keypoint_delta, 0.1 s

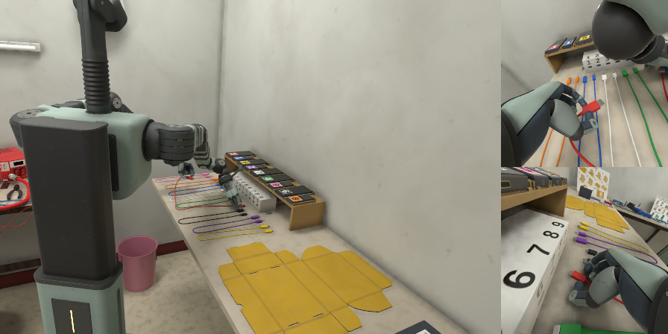R 8 641 1299, 50 87 6, 13 -1 -99, 13, tips 14 21 90, 14 58 91, 5 37 62, -9 34 55. L -237 574 1401, 41 86 -29, -56 -1 -83, 5, tips 15 -27 90, 15 -51 92, 6 -38 53, -8 -36 47. Base. Camera 647, 3 33 94, 100 -8 0

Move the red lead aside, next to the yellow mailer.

R500505500500499501500499501t500500500i500500500m500500500r500500500 L500500500503500504497500496t501488494i503512493m500500500r500500500 B500500500
